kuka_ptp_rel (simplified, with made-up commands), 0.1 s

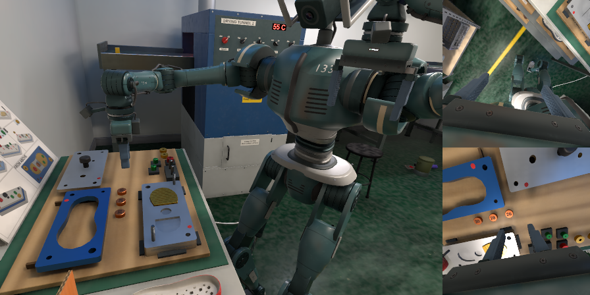R joints 74 50 -71 91 -100 98 -113, 500 -279 114, -1 0 -100, -46 -89 0, 47. L joints 121 56 -69 137 -42 106 -89, 215 193 334, 0 0 -100, 0 -100 0, 110. Torso joints 387. Base. Camera 772 347 444, -66 -63 -40, -71 70 6

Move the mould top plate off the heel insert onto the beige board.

R: PTP_REL {A1 0.22, A2 0.98, A3 0.16, A4 -3.17, A5 -0.06, A6 -0.33, A7 -4.07}
